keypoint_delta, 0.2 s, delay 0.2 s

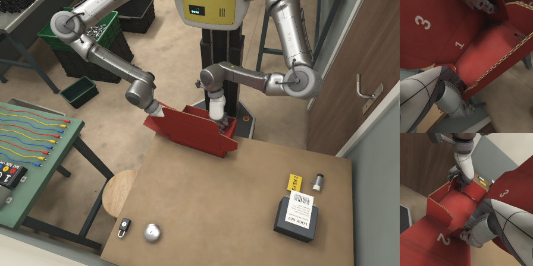R -181 906 606, 1 100 1, 91 -1 -41, 0, tips 17 42 133, 19 55 135, 7 49 68, -11 47 60. L 39 927 643, 41 91 13, 22 -23 95, 27, tips 15 -29 135, 16 -97 138, 7 -47 81, -11 -44 71. Base. Camera 1808, -6 84 53, 100 7 0

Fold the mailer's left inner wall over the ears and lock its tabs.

R499502500499501501499501501t507528487i505474487m500499501r500500500 L502518502501497505499500497t501500500i501498500m499500500r500500501 B500500500
